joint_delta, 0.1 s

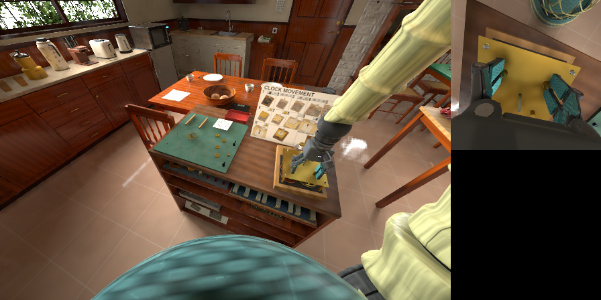R joints 160 10 -20 138 -5 -20 5, 468 -383 99, 0 0 -100, 39 92 0, 86. Torso joints 606. Base. Camera 131 -10 606, 70 -8 -71, -11 -99 0

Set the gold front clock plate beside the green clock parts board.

R526488497503501486501484 B500500500
